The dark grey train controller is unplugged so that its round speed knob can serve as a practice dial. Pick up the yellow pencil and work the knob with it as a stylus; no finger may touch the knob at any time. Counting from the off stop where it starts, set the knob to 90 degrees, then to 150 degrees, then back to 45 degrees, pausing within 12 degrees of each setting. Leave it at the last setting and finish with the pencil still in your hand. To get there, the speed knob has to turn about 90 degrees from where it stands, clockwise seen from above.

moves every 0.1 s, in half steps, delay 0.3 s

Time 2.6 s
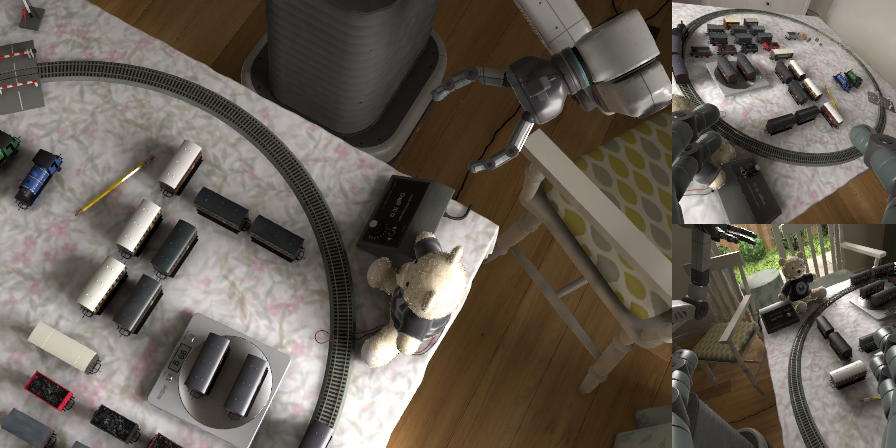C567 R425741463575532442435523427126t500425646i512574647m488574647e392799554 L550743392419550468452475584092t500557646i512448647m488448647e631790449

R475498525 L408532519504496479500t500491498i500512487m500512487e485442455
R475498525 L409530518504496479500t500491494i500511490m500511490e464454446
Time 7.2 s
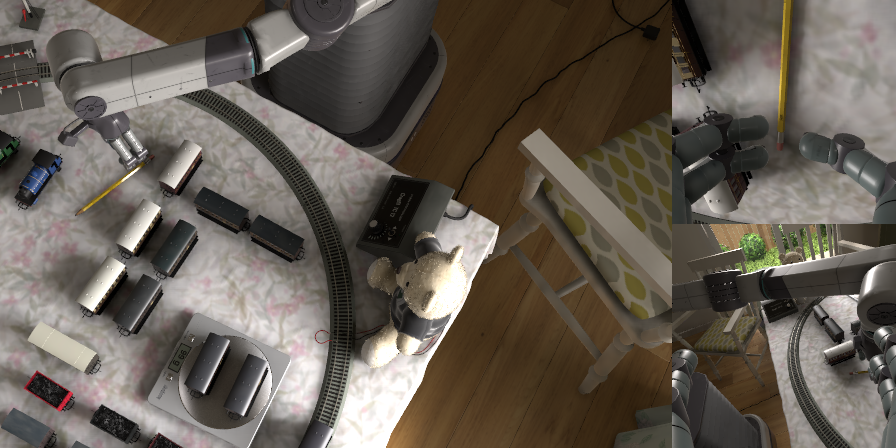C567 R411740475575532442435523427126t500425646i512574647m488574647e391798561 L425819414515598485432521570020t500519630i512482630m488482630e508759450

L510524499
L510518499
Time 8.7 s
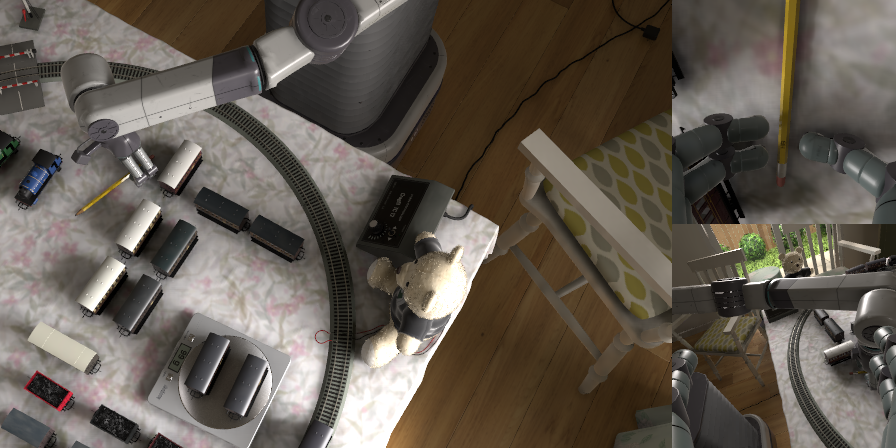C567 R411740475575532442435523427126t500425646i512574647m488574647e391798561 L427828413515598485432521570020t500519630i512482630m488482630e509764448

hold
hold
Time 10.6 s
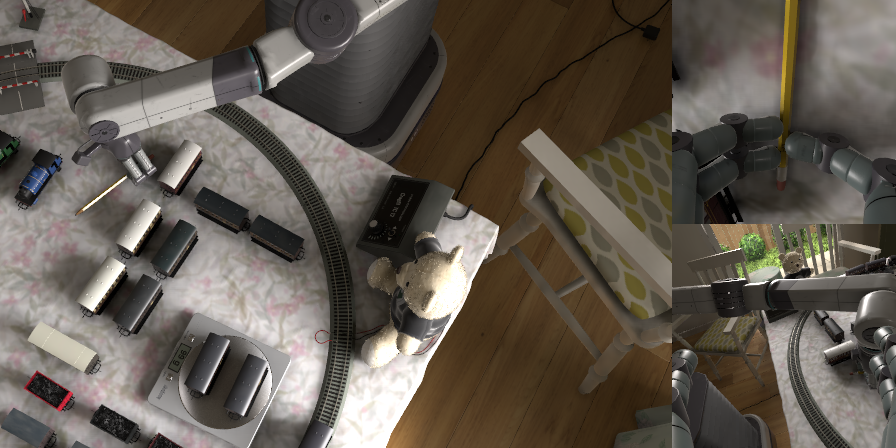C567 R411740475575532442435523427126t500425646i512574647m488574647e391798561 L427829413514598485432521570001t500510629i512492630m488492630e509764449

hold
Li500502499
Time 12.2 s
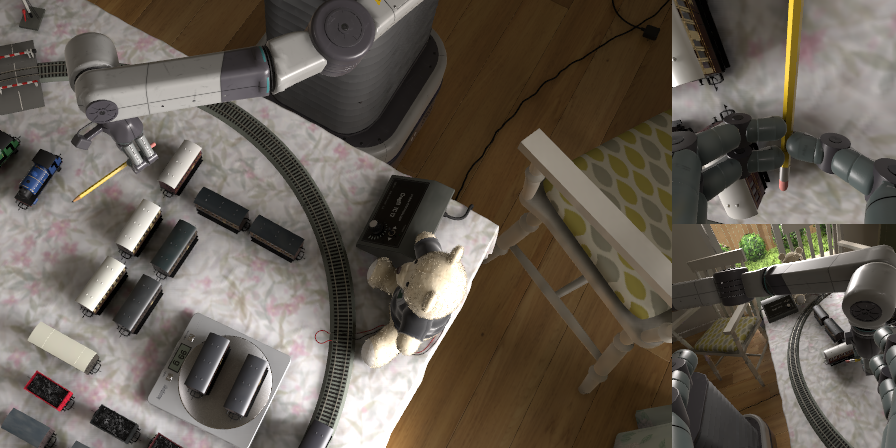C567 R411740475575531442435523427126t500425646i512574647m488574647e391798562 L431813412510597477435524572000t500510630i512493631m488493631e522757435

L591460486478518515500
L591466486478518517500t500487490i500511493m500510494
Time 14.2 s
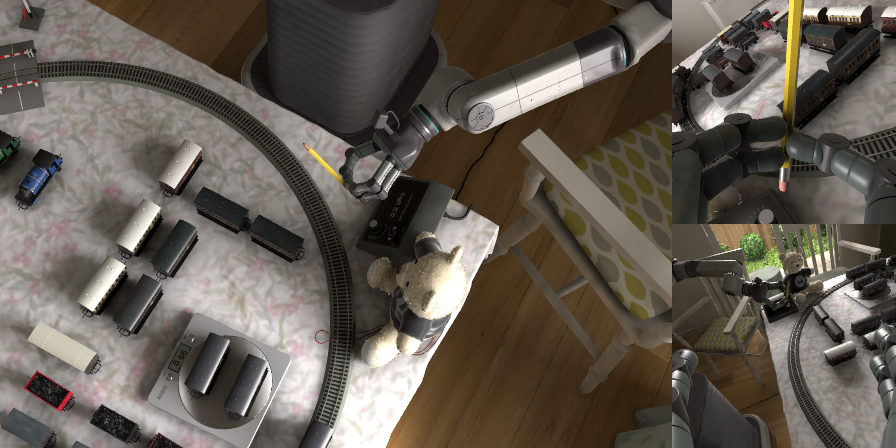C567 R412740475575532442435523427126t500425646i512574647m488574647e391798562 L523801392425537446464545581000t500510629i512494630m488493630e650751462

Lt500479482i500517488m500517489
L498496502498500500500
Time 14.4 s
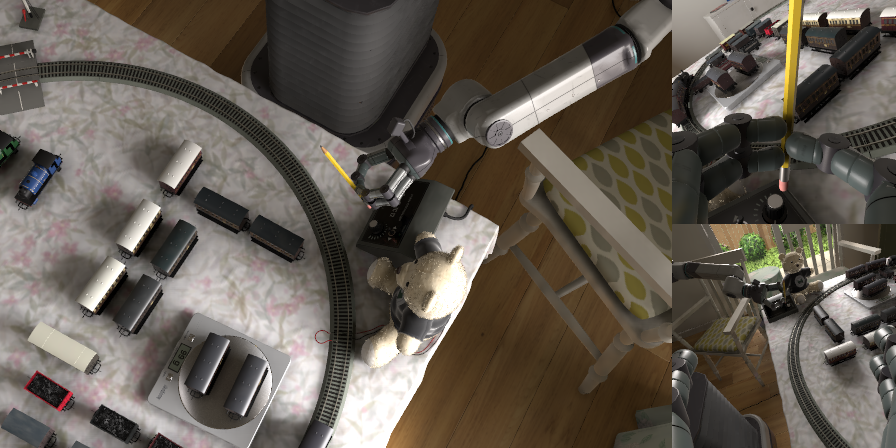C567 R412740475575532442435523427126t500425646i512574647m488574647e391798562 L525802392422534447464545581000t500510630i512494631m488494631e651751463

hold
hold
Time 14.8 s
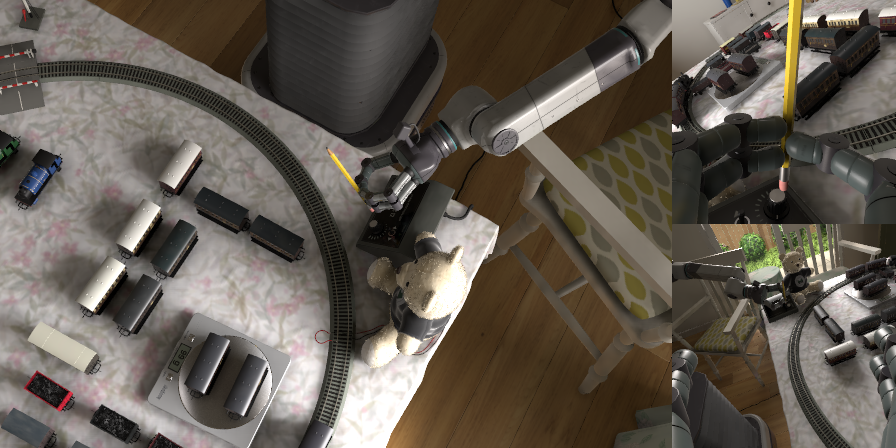C567 R412740475575532442435523427126t500425646i512574647m488574647e391798562 L526803391421532448464546581000t500510630i512494631m488493631e651751463

hold
hold
hold
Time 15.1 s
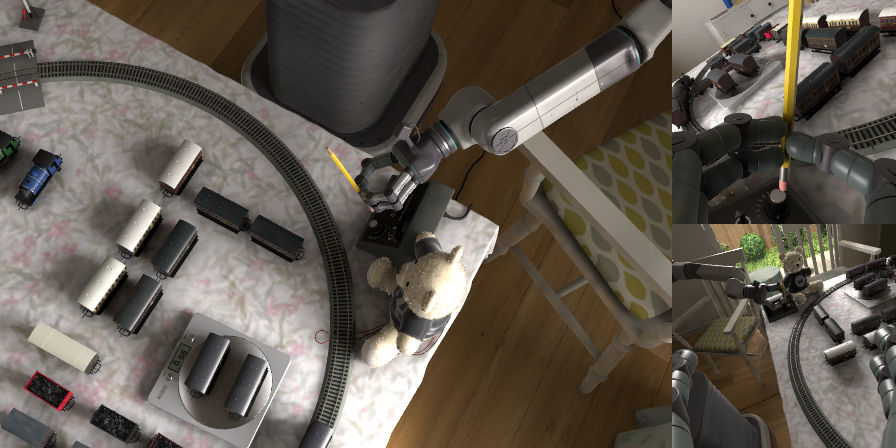C567 R412740475575532442435523427126t500425646i512574647m488574647e391798562 L526803391421532448464546581000t500510630i512493631m488493631e651751463

L499496506
hold
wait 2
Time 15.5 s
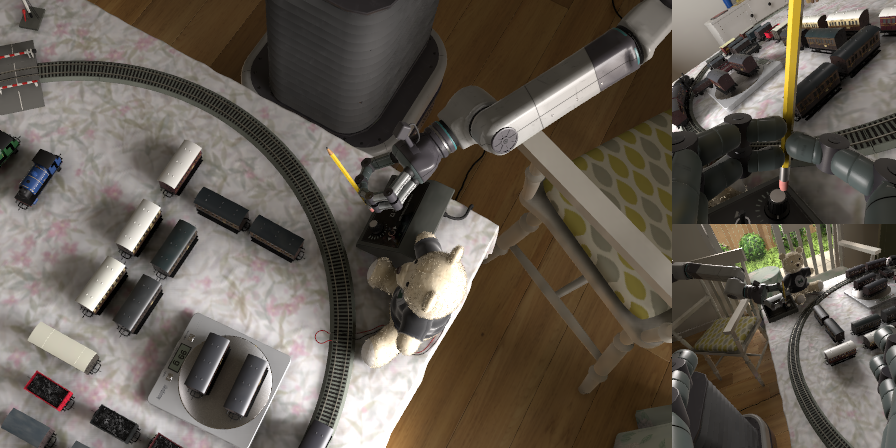C567 R412740475575532442435523427126t500425646i512574647m488574647e391798562 L526803391421532448464546581000t500510630i512493631m488493631e651751463

L504502502
L508506501
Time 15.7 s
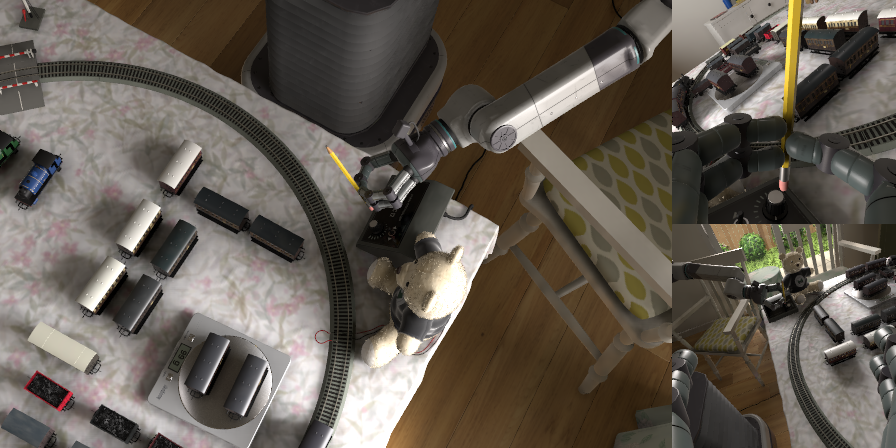C567 R412740475575532442435523427126t500425646i512574647m488574647e391798562 L526803392421532448464546581000t500510630i512493631m488493631e651751463

L512512499
L514516496
L514518496
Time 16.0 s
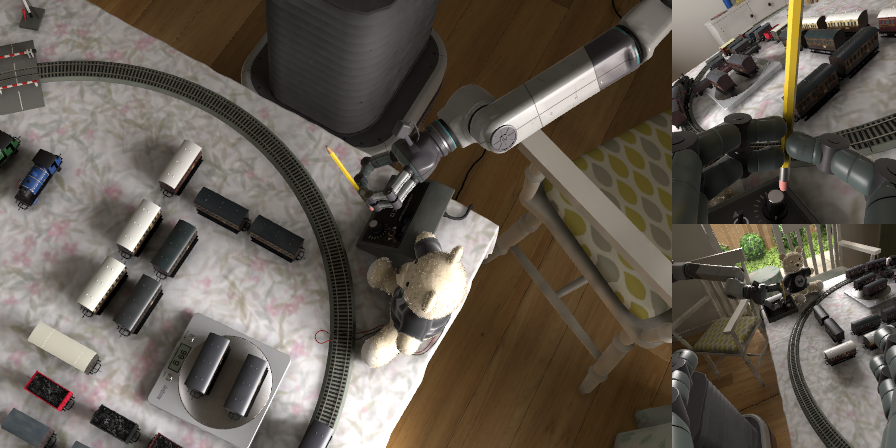C567 R412740475575532442435523427126t500425646i512574647m488574647e391798562 L526804392421532447464546581000t500510630i512493631m488493631e651751464

L514518496
L509514495500500500500
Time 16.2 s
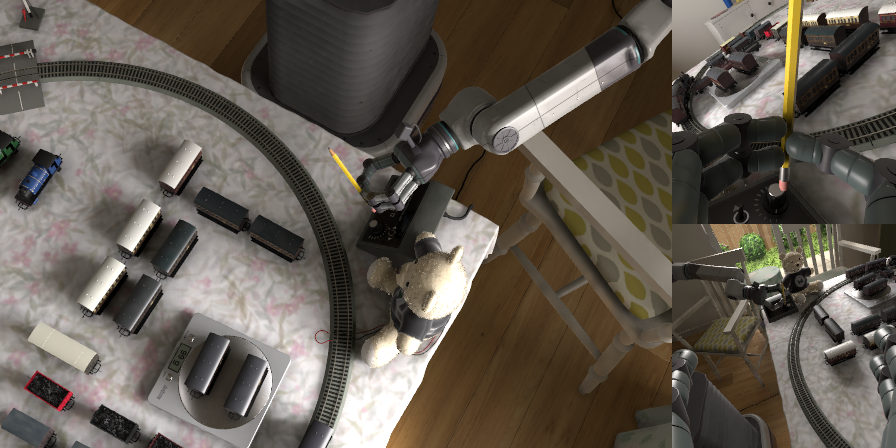C567 R412740475575532442435523427126t500425646i512574647m488574647e391798562 L528805391421532447464546581000t500510630i512493631m488493631e651751464

L504510496
L500504496
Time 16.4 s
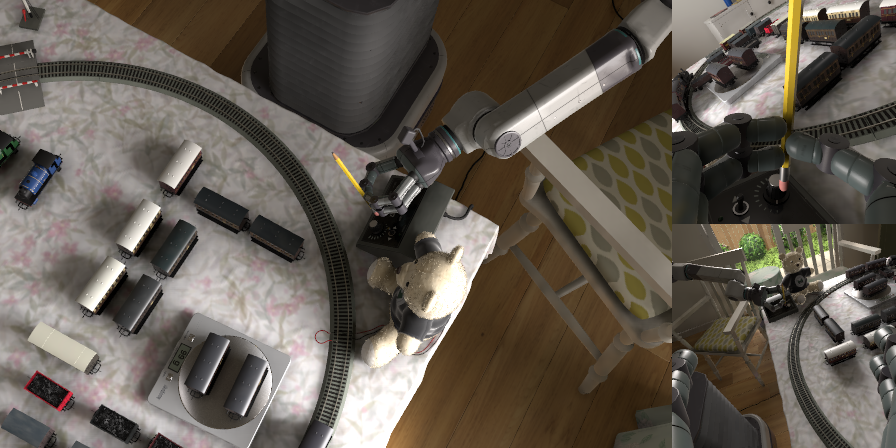C567 R412740475575532442435523427126t500425646i512574647m488574647e391798562 L529807391421532448464546581000t500510630i512493631m488493631e651751464

L498500496
L496498496
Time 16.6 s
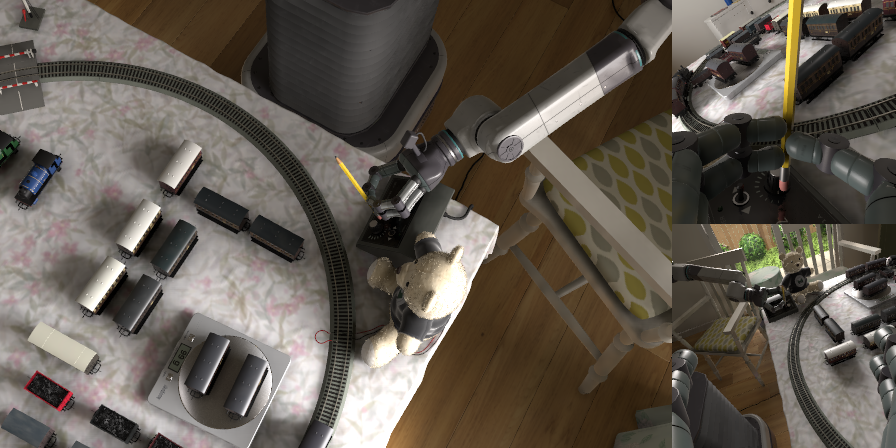C567 R412740475575532442435523427126t500425646i512574647m488574647e391798562 L530809390421532448464545582000t500510630i512493631m488493631e651751463

L496496496
hold
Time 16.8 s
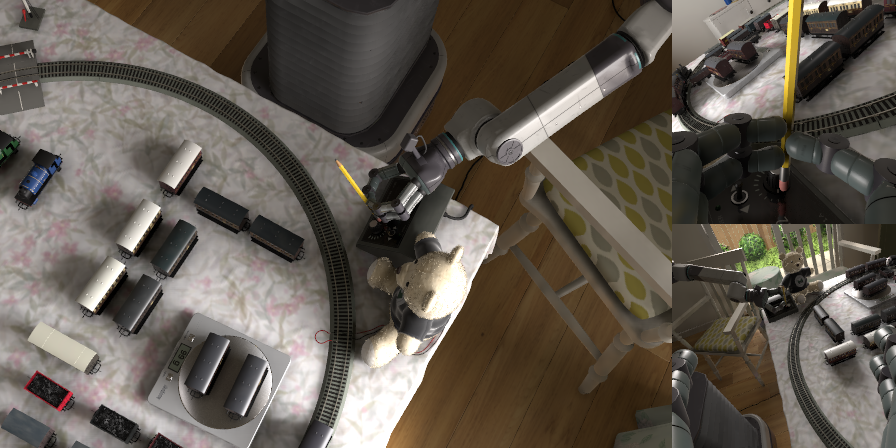C567 R412740475575532442435523427126t500425646i512574647m488574647e391798562 L530810389421532448464545582000t500510630i512493631m488493631e651751463

Lm500516490
hold
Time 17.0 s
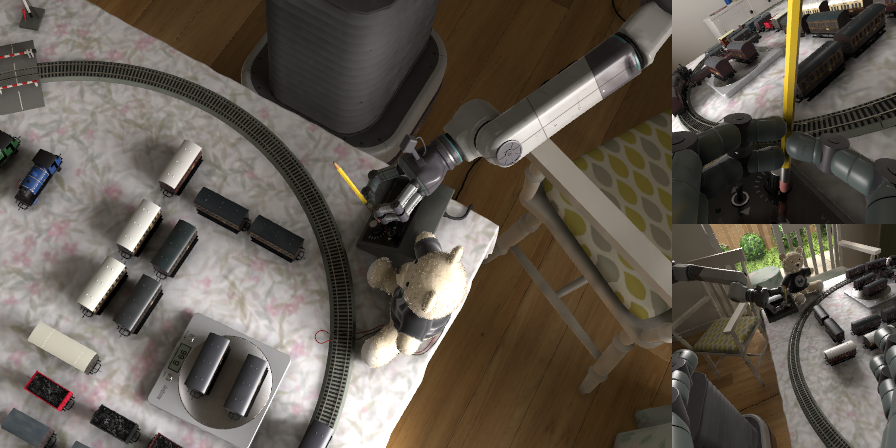C567 R412740475575532442435523427126t500425646i512574647m488574647e391798562 L530810389421532448464545582000t500510630i512493631m488494630e651752462

hold
L500496498
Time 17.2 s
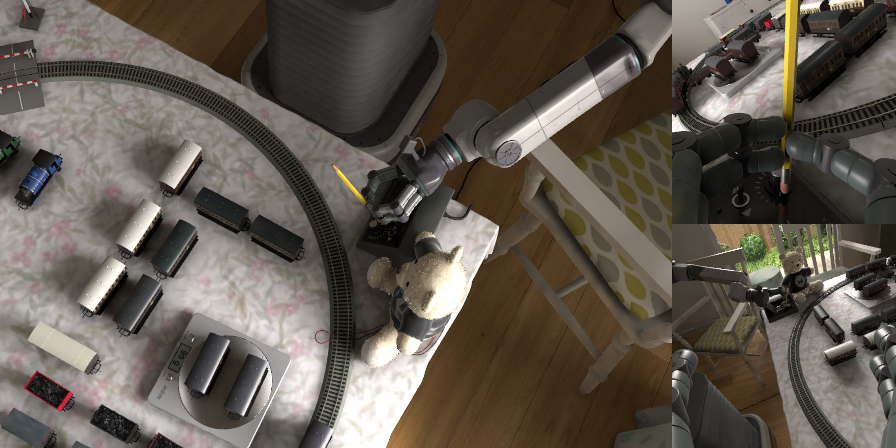C567 R412740475575532442435523427126t500425646i512574647m488574647e391798562 L530810389421532447464545582000t500510630i512493631m488494630e650752462

hold
L500494498
L500494496
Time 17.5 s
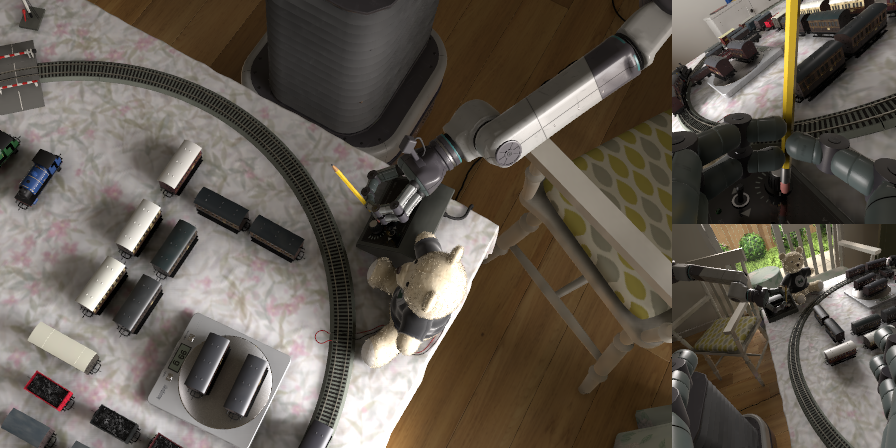C567 R412740475575532442435523427126t500425646i512574647m488574647e391798562 L530810389421532448464545582000t500510630i512493631m488494630e650751462

hold
L500496496
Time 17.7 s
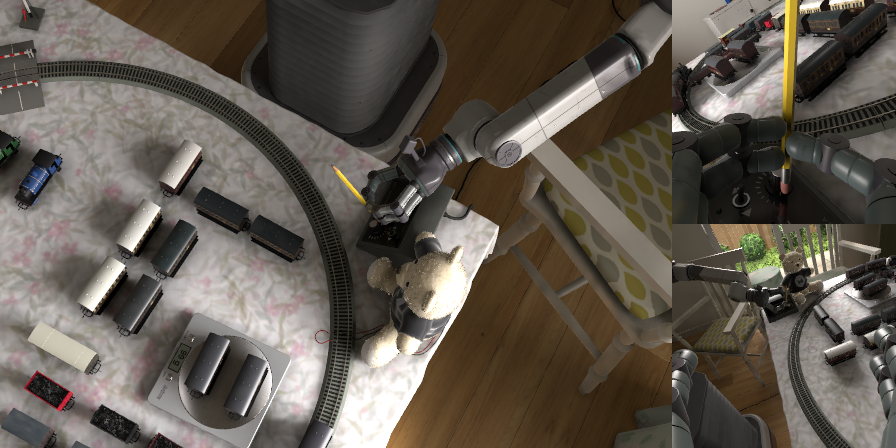C567 R412740475575532442435523427126t500425646i512574647m488574647e391798562 L530810388421532448464545582000t500510630i512493631m488494630e650751462

L500496496
hold
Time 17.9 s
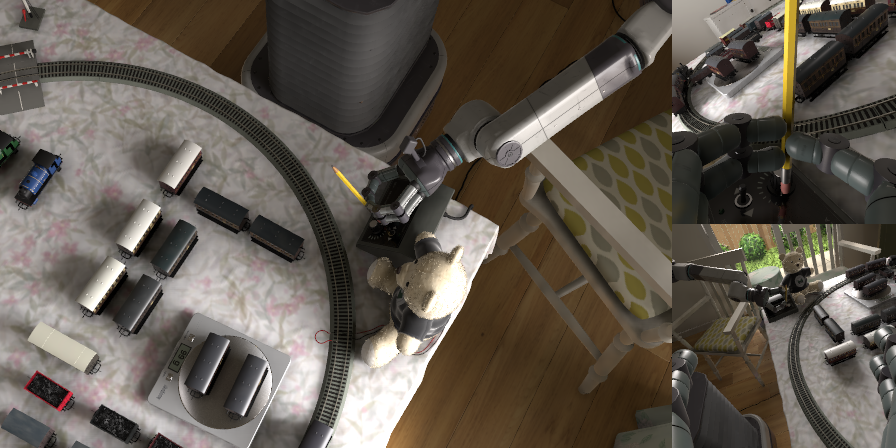C567 R412740475575532442435523427126t500425646i512574647m488574647e391798562 L530809388421532447464545582000t500510630i512493631m488494630e650751462

L500496496
hold
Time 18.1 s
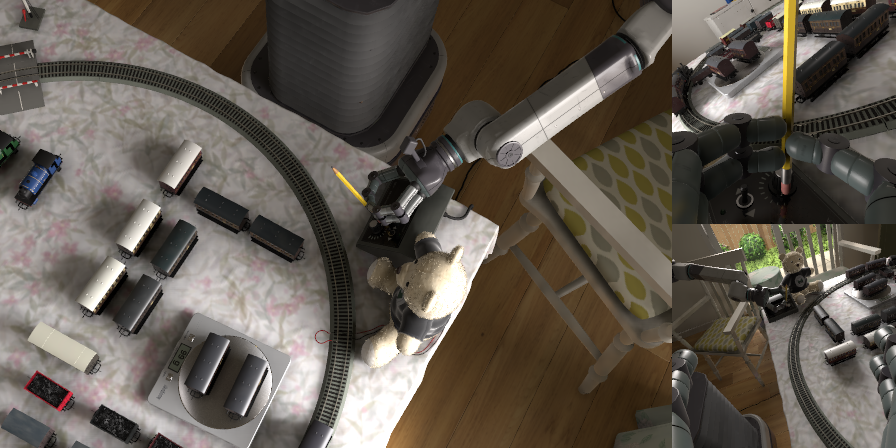C567 R412740475575532442435523427126t500425646i512574647m488574647e391798562 L530809388421532447464545582000t500510630i512493631m488494630e650750462

L498496496
hold
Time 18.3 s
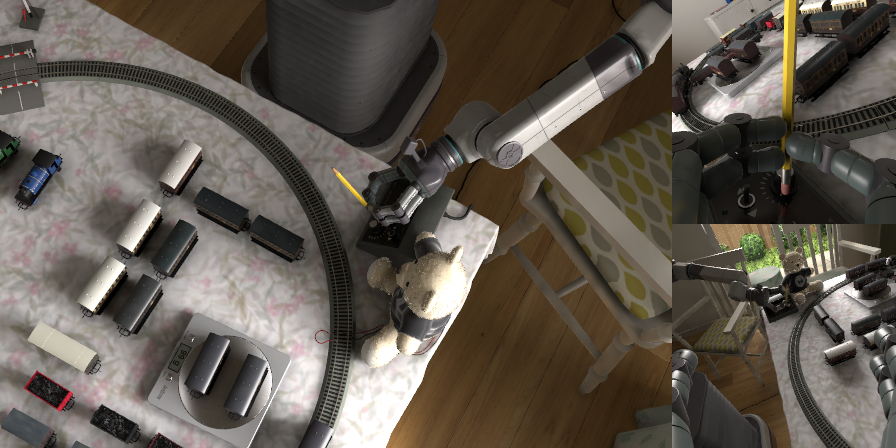C567 R412740475575532442435523427126t500425646i512574647m488574647e391798562 L530809388421532447464545582000t500510630i512493631m488494630e650750462

L498498496t500479480i500518487m500515492
hold
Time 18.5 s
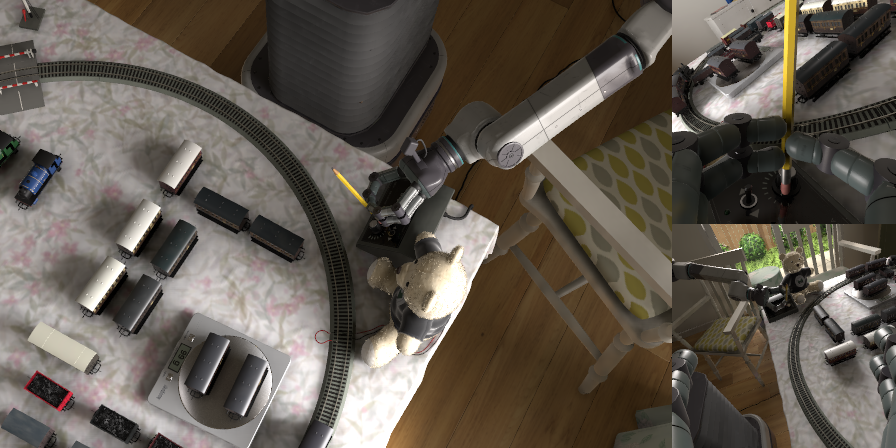C567 R412740475575532442435523427126t500425646i512574647m488574647e391798562 L530809387421532447464545582000t500510630i512493631m488494630e650750461

hold
L496498496
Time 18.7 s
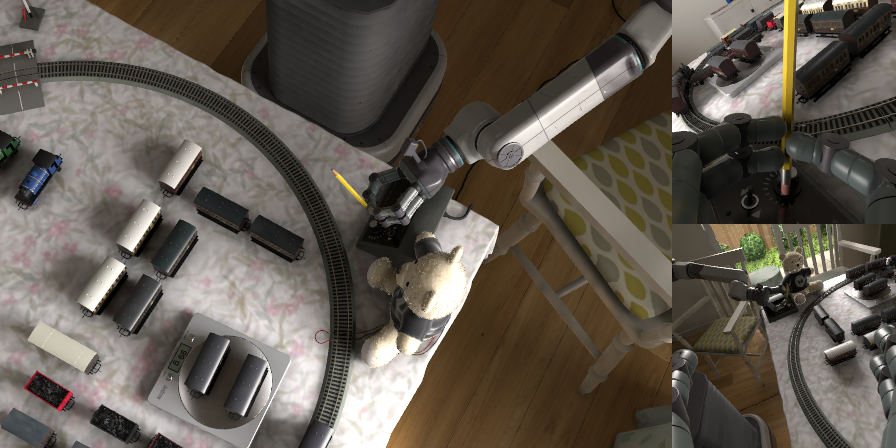C567 R412740475575532442435523427126t500425646i512574647m488574647e391798562 L530809387421532447464545582000t500510630i512493631m488494630e650750461

hold
L496498496
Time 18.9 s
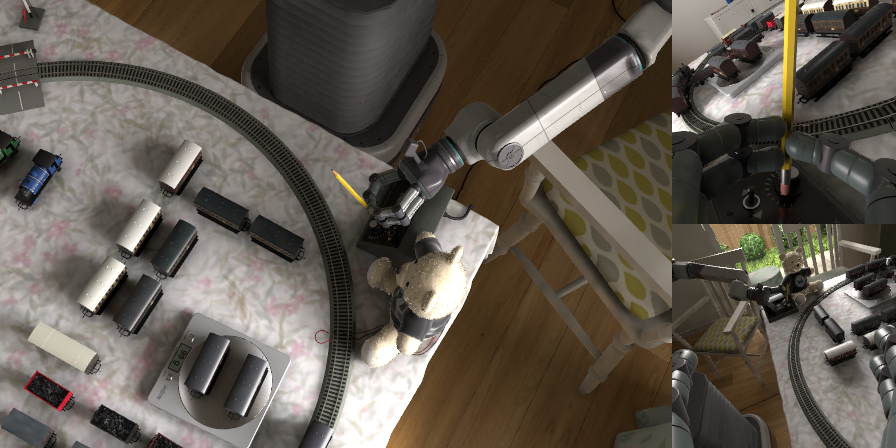C567 R412740475575532442435523427126t500425646i512574647m488574647e391798562 L530809387421532447464545582000t500510630i512493631m488494630e650749461

hold
L496498498
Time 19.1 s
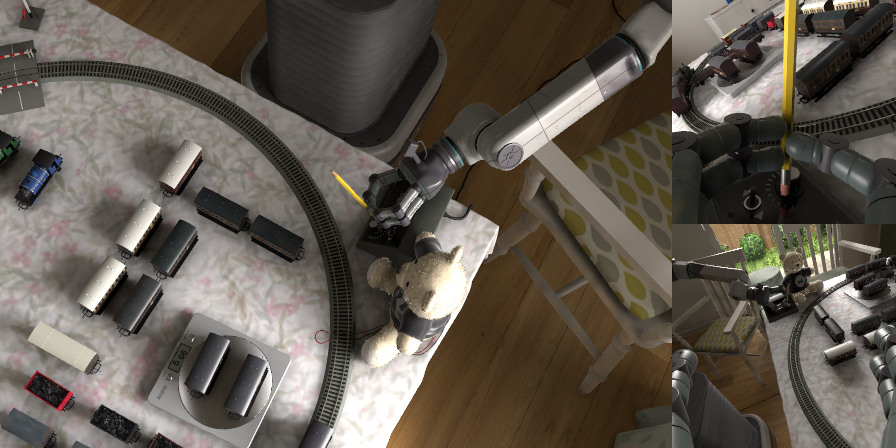C567 R412740475575532442435523427126t500425646i512574647m488574647e391798562 L530809386421532447464546581000t500510629i512493631m488494630e650749461

L494498499
L494500499
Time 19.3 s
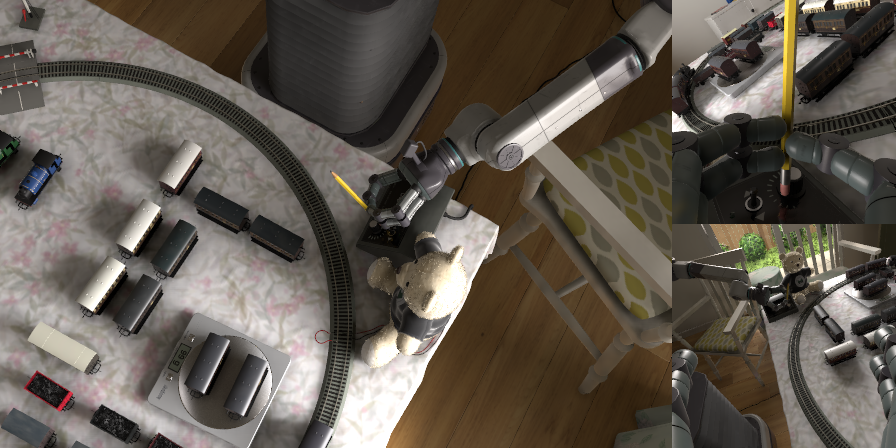C567 R412740475575532442435523427126t500425646i512574647m488574647e391798562 L530809386421532447464546581000t500510629i512493631m488493630e649749461

R500498502 L494500499
hold
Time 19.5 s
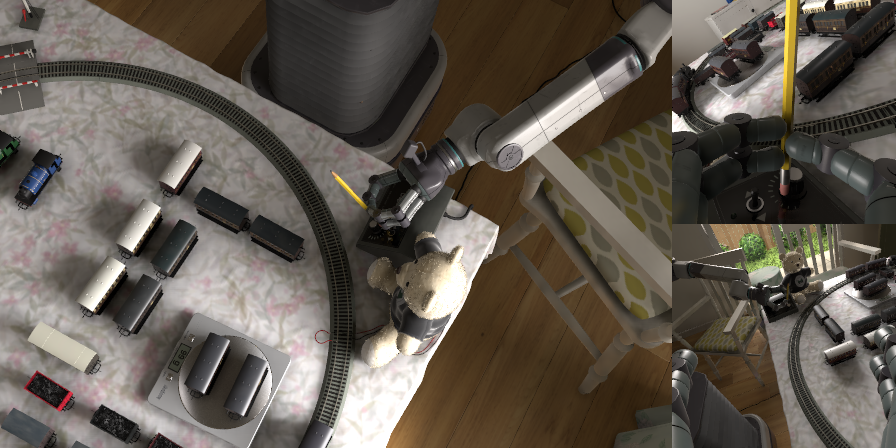C567 R412740475575532442435523427126t500425646i512574647m488574647e391798562 L530809386421532447464546581000t500510629i512493631m488493630e649749460

hold
hold
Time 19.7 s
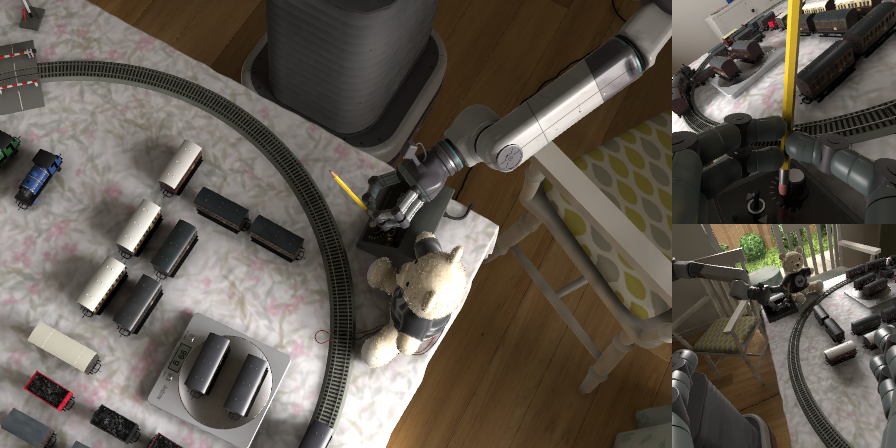C567 R412740475575532442435523427126t500425646i512574647m488574647e391798562 L530809385421532447464546581000t500510629i512493631m488493630e649749460

hold
hold
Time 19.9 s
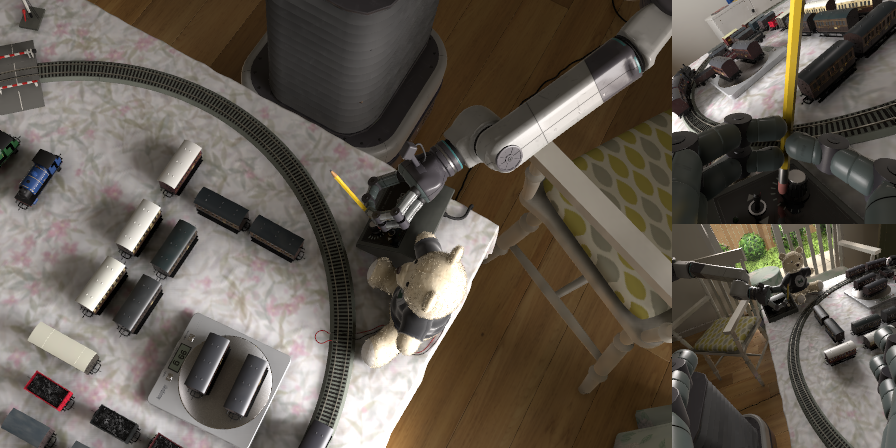C567 R412740475575532442435523427126t500425646i512574647m488574647e391798562 L530809385421532447464546581000t500510629i512494631m488493630e649749460

hold
hold
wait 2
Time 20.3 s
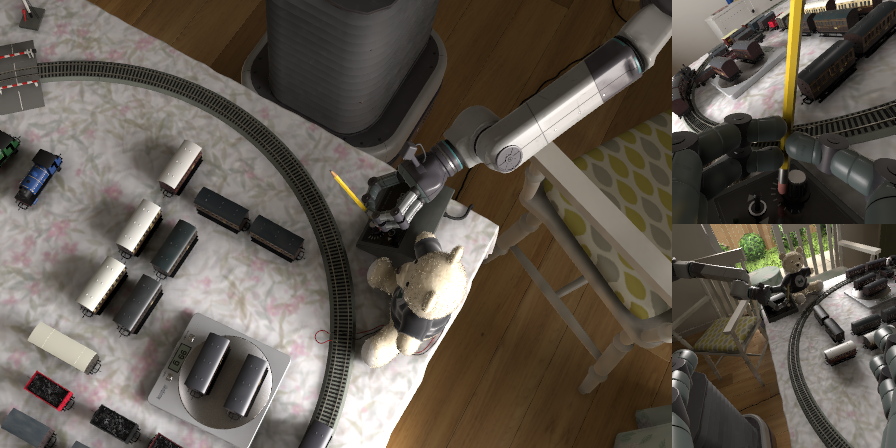C567 R412740475575532442435523427126t500425646i512574647m488574647e391798562 L530809385421532447464546581000t500510629i512494631m488493630e649749460

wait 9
Lt500479479i500518486m500515493
hold
hold
hold
L494498503
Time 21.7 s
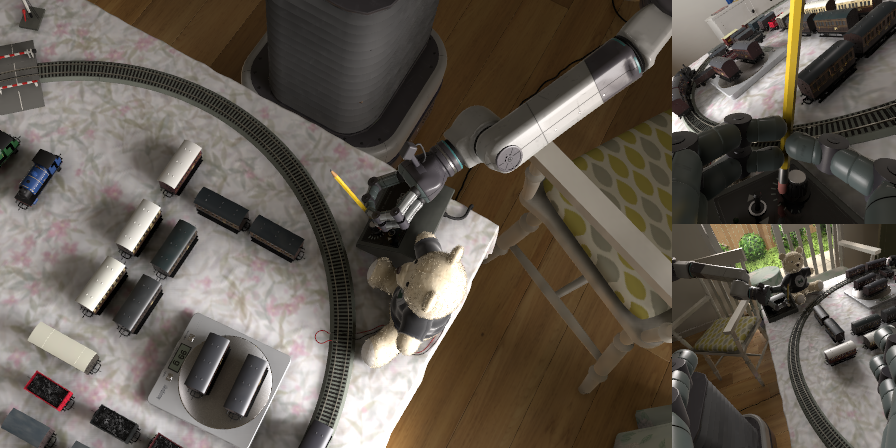C567 R412740475575532442435523427126t500425646i512574647m488574647e391798562 L530809385421532447464546581000t500510629i512493631m488493630e649749460

L494498501
hold
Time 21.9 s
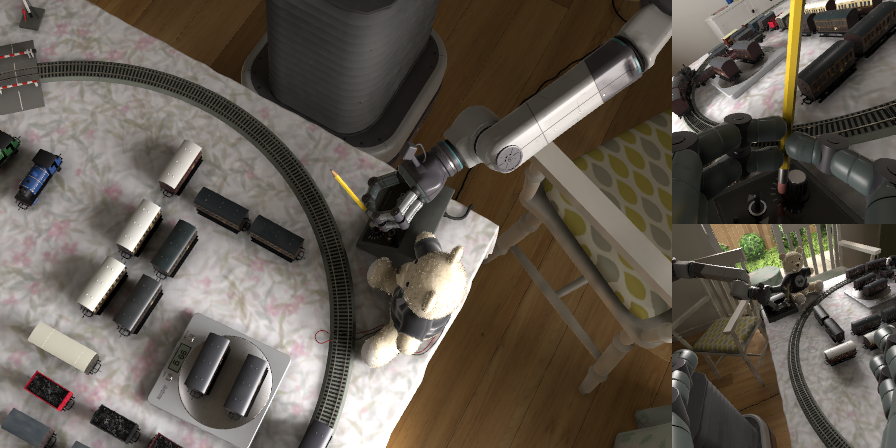C567 R412740475575532442435523427126t500425646i512574647m488574647e391798562 L530809385421532447464546581000t500510629i512493631m488493630e649749460

L494500503
hold
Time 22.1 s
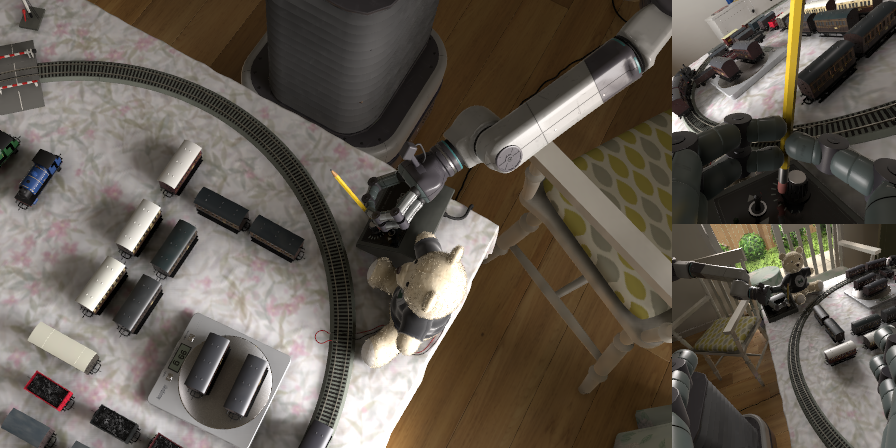C567 R412740475575532442435523427126t500425646i512574647m488574647e391798562 L529809385421532447464546581000t500510629i512493631m488493630e649749460

L496500502
L494500503
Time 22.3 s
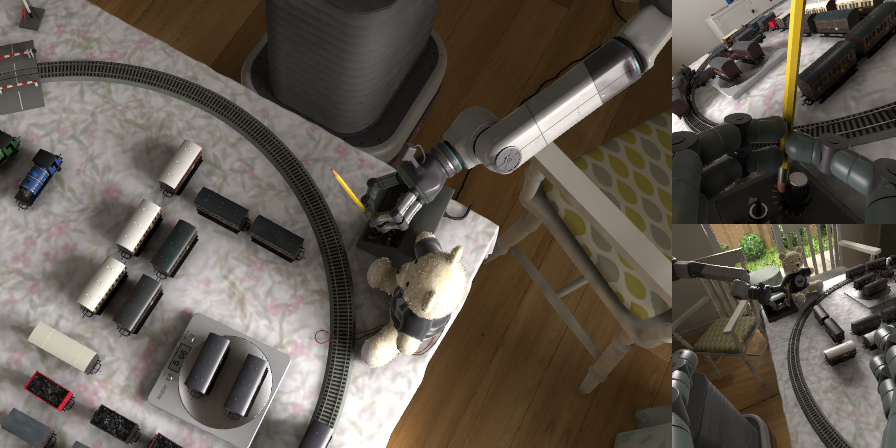C567 R412740475575532442435523427126t500425646i512574647m488574647e391798562 L529809385421532447464546581000t500509629i512493631m488493631e649749459

hold
L494500505
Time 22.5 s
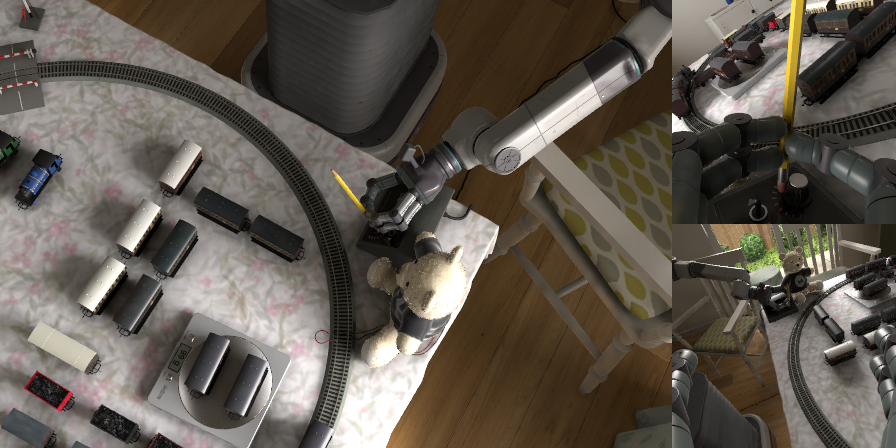C567 R412740475575532442435523427126t500425646i512574647m488574647e391798562 L529809384421532447464546581000t500509629i512493631m488493631e649750459

hold
L497500506
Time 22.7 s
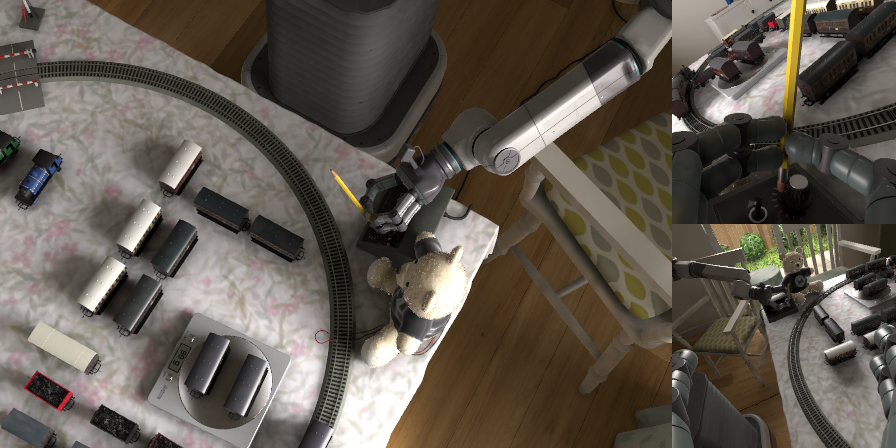C567 R412740475575532442435523427126t500425646i512574647m488574647e391798562 L528809384421532447465546581000t500509629i512493631m488493631e648750459

L497500506
hold
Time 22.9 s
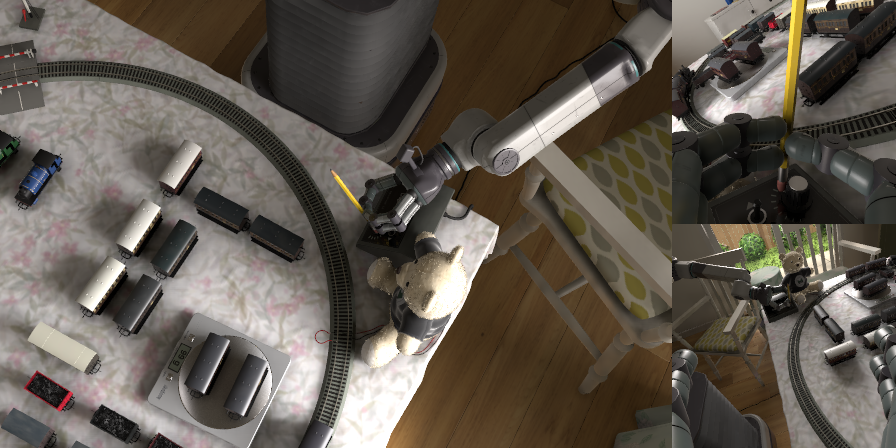C567 R412740475575532442435523427126t500425646i512574647m488574647e391798562 L528809384421532448465546581000t500509629i512493631m488493631e648750459

L494500505
hold
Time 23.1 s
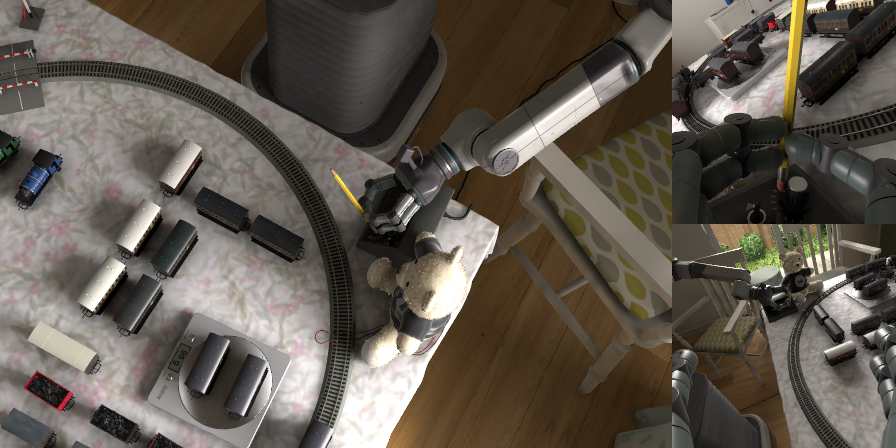C567 R412740475575532442435523427126t500425646i512574647m488574647e391798562 L528809384421532448465546581000t500509629i512493631m488493631e648750459

L497500506
hold
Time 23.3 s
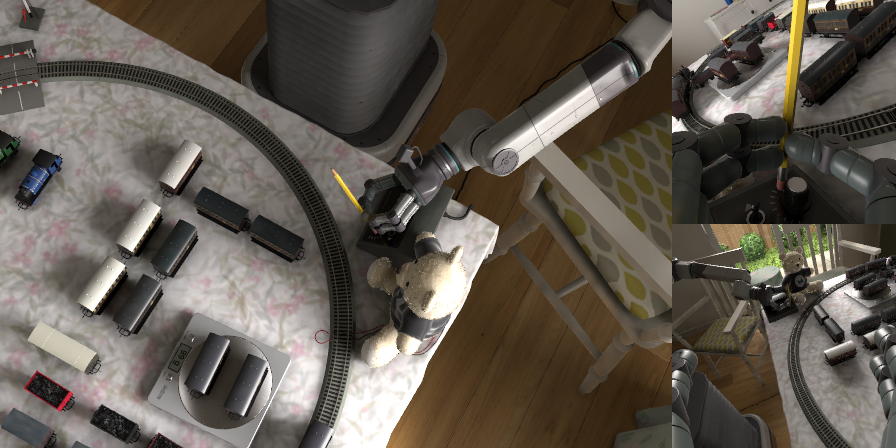C567 R412740475575532442435523427126t500425646i512574647m488574647e391798562 L528809384421532448465546581000t500509629i512494631m488493631e648751458

L497500506
hold
